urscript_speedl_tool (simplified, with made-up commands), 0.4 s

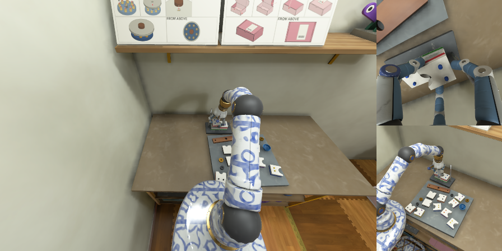R 206 684 635, -11 99 11, -60 -16 79, 59, tips 0 -40 146, 27 18 145, -34 21 146. Base. Camera 776, 0 75 66, 100 0 0

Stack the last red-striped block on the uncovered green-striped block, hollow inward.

speedl(in_tool([0.000, 0.014, 0.023, -0.04, 0.03, 0.10]), a=5)
rq_move(176)
set_thumb([0.000, 0.000, 0.000])
set_index([0.000, 0.000, 0.000])
set_middle([0.000, 0.000, 0.000])
set_base([0.000, 0.000, 0.000])
